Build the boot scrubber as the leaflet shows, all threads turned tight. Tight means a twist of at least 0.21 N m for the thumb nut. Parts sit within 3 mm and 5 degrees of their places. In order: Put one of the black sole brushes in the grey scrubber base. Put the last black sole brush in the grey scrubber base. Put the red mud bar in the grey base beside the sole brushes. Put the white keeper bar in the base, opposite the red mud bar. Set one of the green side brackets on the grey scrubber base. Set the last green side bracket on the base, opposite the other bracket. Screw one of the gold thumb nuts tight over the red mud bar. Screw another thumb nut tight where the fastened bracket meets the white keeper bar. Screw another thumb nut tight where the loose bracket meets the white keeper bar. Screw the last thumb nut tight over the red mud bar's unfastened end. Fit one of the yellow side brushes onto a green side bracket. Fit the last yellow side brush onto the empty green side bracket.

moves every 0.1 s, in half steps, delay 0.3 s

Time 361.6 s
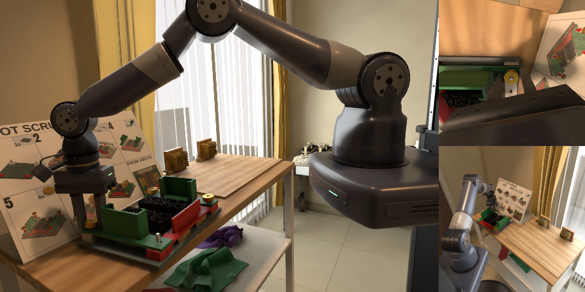C511 R427568388501600501401500514036e497462394

R526462567500470502500
R523474560500464500500
R522482554500462500500
R519486549500462500500
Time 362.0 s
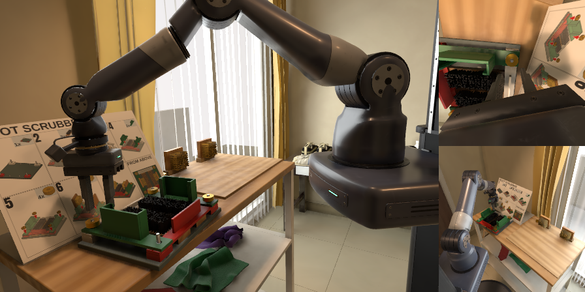C511 R430559395499600500400499505036e501455397

R519486545500462500500
R519488545502462500500
R521488548502462500500
R522490544500462500503
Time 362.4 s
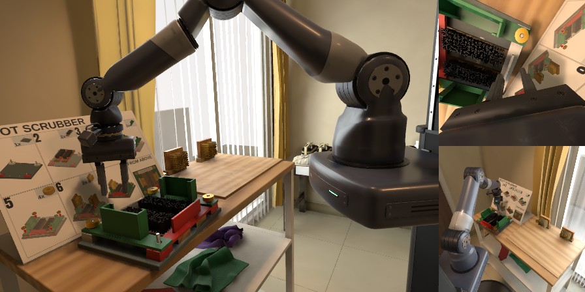C511 R435555408499600500404499473036e505448405

R520490544500462500500
R522490544500462500500
R521490546500462500500
R521492546500462500500
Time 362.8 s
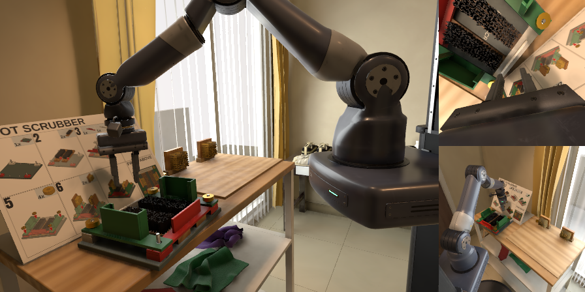C511 R439554416499600500414499449039e507446409

R521492546502462500500
R523492544502462500500
R523494544500462500500
R523494546500462500500
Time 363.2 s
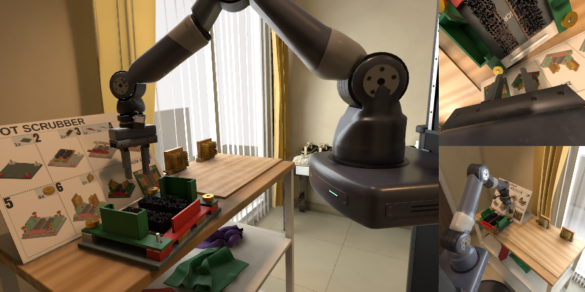C511 R444552427499600499434499425039e510442415

R523496544500462498500
R524494542500462500500
R523496544502462500500
R525496544502462500503
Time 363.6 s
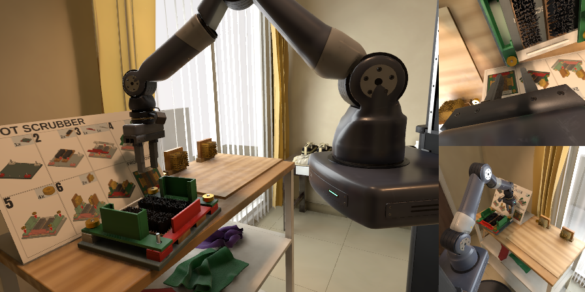C511 R448551437500600499459499409039e513441420

R525496544500462500500
R523496544500462500500
R523498544500462500500
R523500544502462500500
